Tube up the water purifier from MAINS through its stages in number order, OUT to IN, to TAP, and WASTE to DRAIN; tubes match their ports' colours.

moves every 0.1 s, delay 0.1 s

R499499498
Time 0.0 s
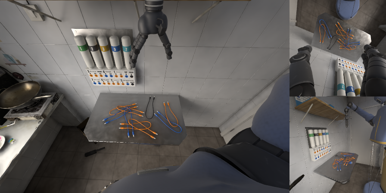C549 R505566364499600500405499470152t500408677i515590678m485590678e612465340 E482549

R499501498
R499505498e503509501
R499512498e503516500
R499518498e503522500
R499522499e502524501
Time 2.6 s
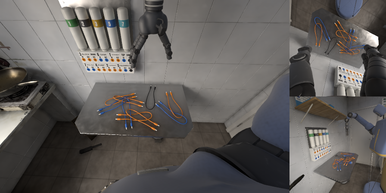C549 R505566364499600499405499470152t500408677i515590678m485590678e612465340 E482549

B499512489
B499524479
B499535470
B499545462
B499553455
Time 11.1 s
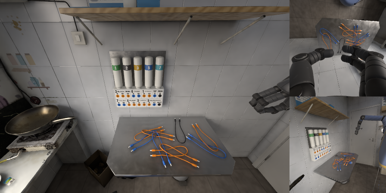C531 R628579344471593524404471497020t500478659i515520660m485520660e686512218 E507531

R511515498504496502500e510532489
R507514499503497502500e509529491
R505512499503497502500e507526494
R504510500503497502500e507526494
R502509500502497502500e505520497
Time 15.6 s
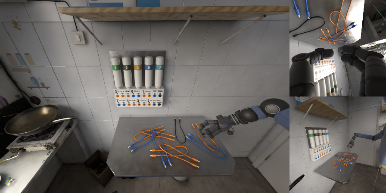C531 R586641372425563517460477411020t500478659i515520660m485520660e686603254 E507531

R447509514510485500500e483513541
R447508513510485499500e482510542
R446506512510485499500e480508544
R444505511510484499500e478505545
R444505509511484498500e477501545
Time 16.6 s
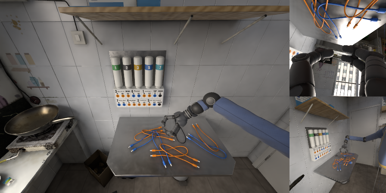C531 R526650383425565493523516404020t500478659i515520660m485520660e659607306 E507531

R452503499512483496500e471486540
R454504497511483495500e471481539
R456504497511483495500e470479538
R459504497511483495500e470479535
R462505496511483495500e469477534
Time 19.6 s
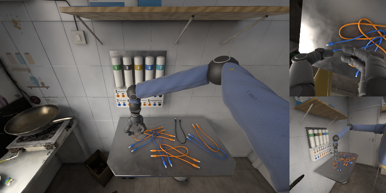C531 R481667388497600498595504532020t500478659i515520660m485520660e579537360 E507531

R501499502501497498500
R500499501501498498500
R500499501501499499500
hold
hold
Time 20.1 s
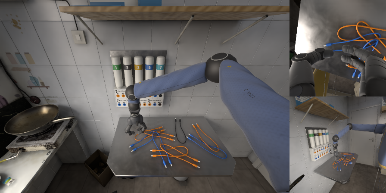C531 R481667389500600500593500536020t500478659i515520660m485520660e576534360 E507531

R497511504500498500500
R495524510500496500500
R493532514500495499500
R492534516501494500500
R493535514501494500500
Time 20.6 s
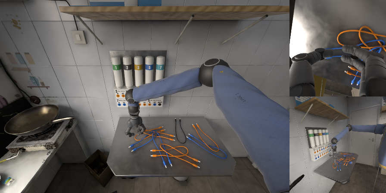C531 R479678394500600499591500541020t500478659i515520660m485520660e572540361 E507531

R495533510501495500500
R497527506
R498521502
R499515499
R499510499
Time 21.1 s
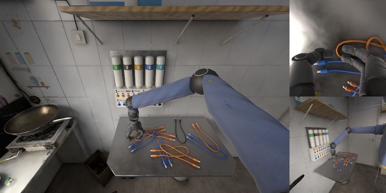C531 R478693398500600500589500546020t500478659i515520660m485520660e566551363 E507531

R499504499
hold
R499499499
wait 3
R499499500
hold
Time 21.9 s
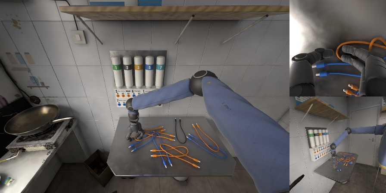C531 R478695398500600500589500546020t500478659i515520660m485520660e566553363 E507531

R499499500
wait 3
R499501499
R499503499
R499503499
hold
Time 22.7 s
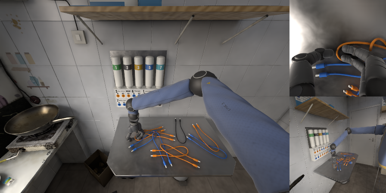C531 R478696398500600500589500546020t500478659i515520660m485520660e565554363 E507531

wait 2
R500500499t500504500i500496500m500496500
Rt500505500i500495500m500495500
Rt500505500i500495500m500495500
Rt500503500i500495500m500495500
Rt500503500i500495500m500495500
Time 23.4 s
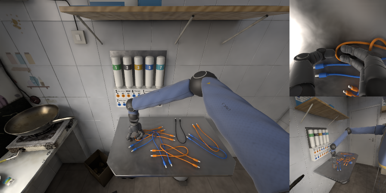C531 R478696398500600500589500546011t500482658i515516660m485516660e566554363 E507531

Rt500503500i500495500m500495500
Rt500504500i500495500m500495500
Rt500504500i500495500m500495500
Rt500500499i500495500m500494500
Rt500499499i500494499m500494499
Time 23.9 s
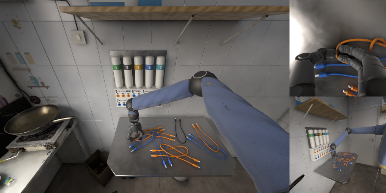C531 R478696398500600500589500546004t500485659i515511661m485512661e566554363 E507531

Ri500494499m500494499
Ri500494499m500494499
R498500499
Rt500504499i500498499m500498499
Rt500506498i500498498m500497498
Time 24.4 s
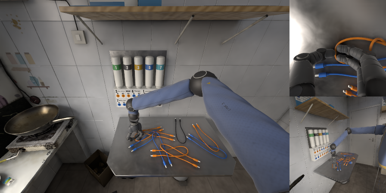C531 R478696398500600500589500546002t500482659i515506661m485507661e565554363 E507531

R499495499
R499488499
R499476499t500505498i500497498e500484499
R500466499
R504454501
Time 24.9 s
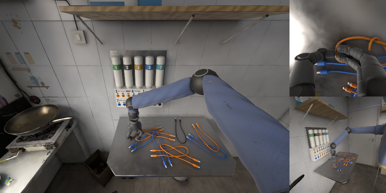C531 R478691398500600500589500546000t500484659i515506660m485507661e566550363 E507531

R509447502
R513442504
R514443505
R515444506
R516444507
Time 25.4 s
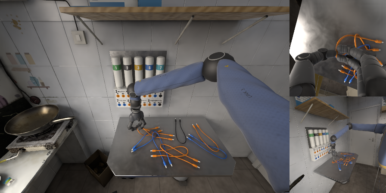C531 R483664400500600501589500546000t500485658i515506660m485508661e574532359 E507531

R518444507
R519445507
R520446507e513466485
R520446507
R519447508
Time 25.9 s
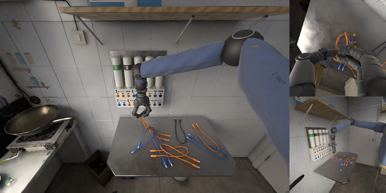C531 R494635404500600501589500546000t500486658i515506660m485507661e584513352 E507531

R518451507e502461482
R514462505m500496498e497464483
R509472503i500497499
R504485501
hold
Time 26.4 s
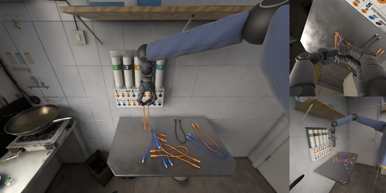C531 R503612408500600500589500546000t500486658i515506660m485507661e588495343 E507531

Rt500503498
hold
hold
hold
hold
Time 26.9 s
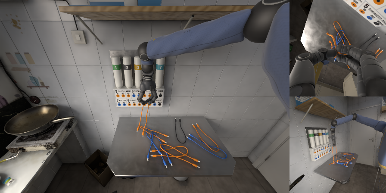C531 R503611408500600500589500546000t500486658i515505660m485506661e588494343 E507531

Ri500497498
hold
hold
R498499498
hold
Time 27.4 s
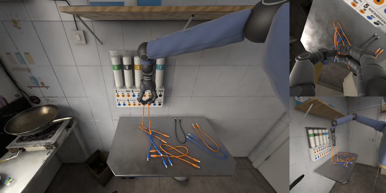C531 R503611408500600500589500546000t500486658i515505660m485506661e587494343 E507531

hold
hold
hold
hold
hold
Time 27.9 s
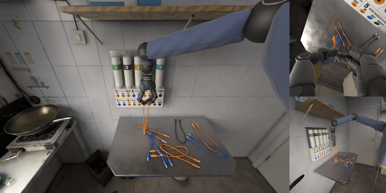C531 R503611408500600500589500546000t500486658i515505660m485506661e587494343 E507531

hold
hold
hold
hold
hold
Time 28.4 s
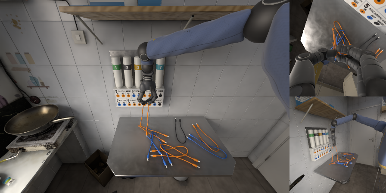C531 R503611408500600500589500546000t500486658i515505660m485506661e587494343 E507531

hold
hold
hold
hold
hold
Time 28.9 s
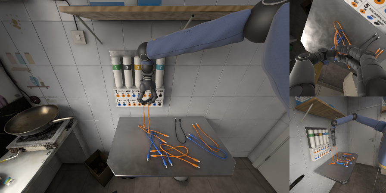C531 R503611408500600500589500546000t500486658i515505660m485506661e587494343 E507531

hold
hold
hold
hold
hold
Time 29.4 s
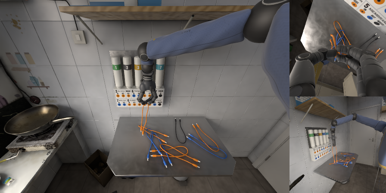C531 R503611408500600500589500546000t500486658i515505660m485506661e587494343 E507531

hold
hold
hold
hold
hold
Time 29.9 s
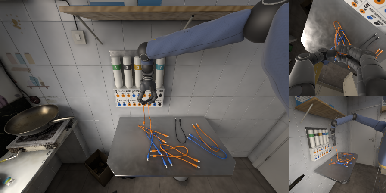C531 R503611408500600500589500546000t500486658i515505660m485506661e587494343 E507531

hold
hold
hold
hold
hold
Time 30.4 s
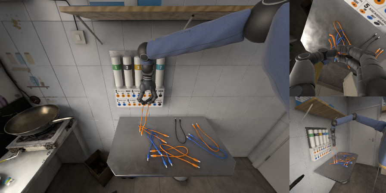C531 R503611408500600500589500546000t500486658i515505660m485506661e587494343 E507531

hold
hold
hold
hold
hold
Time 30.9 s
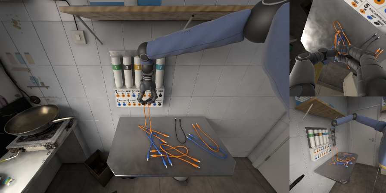C531 R503611408500600500589500546000t500486658i515505660m485506661e587494343 E507531

hold
hold
hold
hold
hold
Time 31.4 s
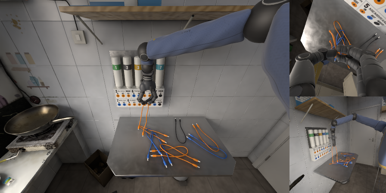C531 R503611408500600500589500546000t500486658i515505660m485506661e587494343 E507531

hold
hold
hold
hold
hold
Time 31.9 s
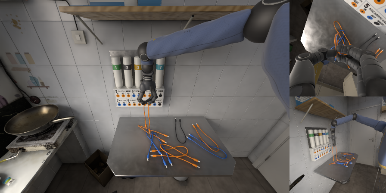C531 R503611408500600500589500546000t500486658i515505660m485506661e587494343 E507531

hold
hold
hold
hold
hold
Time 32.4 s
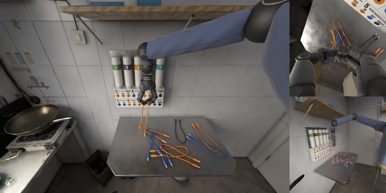C531 R503611408500600500589500546000t500486658i515505660m485506661e587494343 E507531

hold
hold
hold
hold
hold
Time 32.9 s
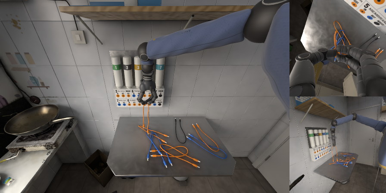C531 R503611408500600500589500546000t500486658i515505660m485506661e587494343 E507531

hold
hold
hold
hold
hold
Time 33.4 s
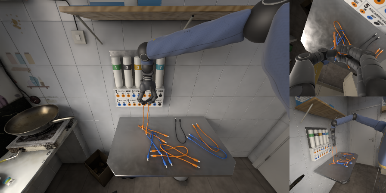C531 R503611408500600500589500546000t500486658i515505660m485506661e587494343 E507531

hold
hold
hold
hold
hold
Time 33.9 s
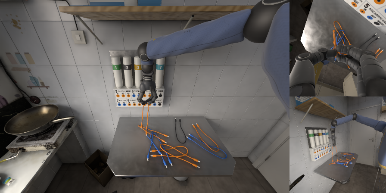C531 R503611408500600500589500546000t500486658i515505660m485506661e587494343 E507531

hold
hold
hold
hold
hold
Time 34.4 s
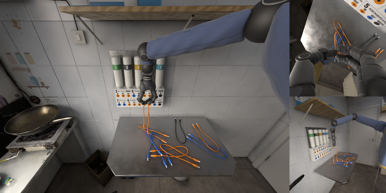C531 R503611408500600500589500546000t500486658i515505660m485506661e587494343 E507531

hold
hold
hold
hold
hold
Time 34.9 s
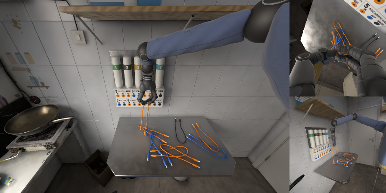C531 R503611408500600500589500546000t500486658i515505660m485506661e587494343 E507531

hold
hold
hold
hold
hold
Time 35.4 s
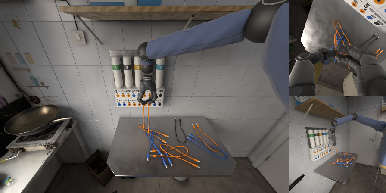C531 R503611408500600500589500546000t500486658i515505660m485506661e587494343 E507531

R489500487500505500500
R479501474500512500500
R473502467500523499500
R472502466500532499500
R472503466500536500500
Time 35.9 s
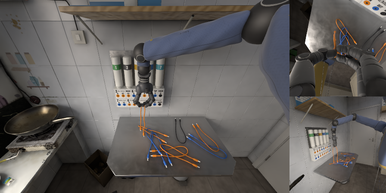C531 R496612399500600500596500529000t500486658i515505660m485506661e586496344 E507531

R473504467500537501500
R474503469500536500500e490511508
R474503469500535500500e484501504
R473502469500535500500e482494501
R474502468500536500500e484500503
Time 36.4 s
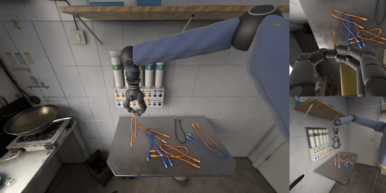C531 R482614382501600501593500464000t500486658i515505660m485506661e581500347 E507531

R473504469500536500500e483502504
R472508472500537501500e478499503
R472516483499537501500e476506506
R474525496499536500500e473509507
R479534514500528500500e473517510
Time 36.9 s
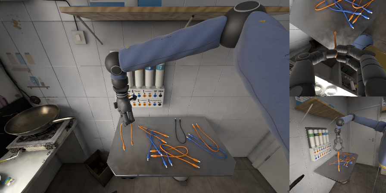C531 R468619369501600500550500413000t500486658i515505660m485506661e570499349 E507531

R484538530500517500500e478524513
R488541538500508501500e482531514
R490542541
R490540540
R491537539
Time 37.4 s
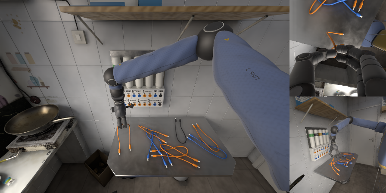C531 R460640383501600498522498402000t500486658i515504660m485506660e556512355 E507531

R491538538e482540512
R490541539
R491544538
R492546537
R493547534
